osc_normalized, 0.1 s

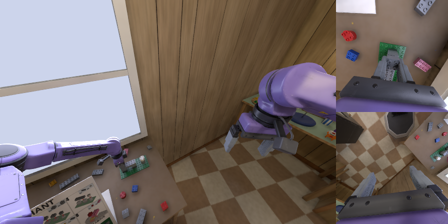R 371 -202 489, 0 0 -100, 0 100 0, 94. L 455 351 82, 1 1 -100, 83 56 1, 31. Base. Camera 134 10 795, 78 10 -61, 13 -99 0

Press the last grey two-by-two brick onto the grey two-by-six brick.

[0.000, 0.000, 0.000, 0.000, 0.000, 0.000, -1.00, 0.000, 0.000, -0.010, 0.000, 0.000, 0.000, 0.58, 0.000, 0.000, 0.000]
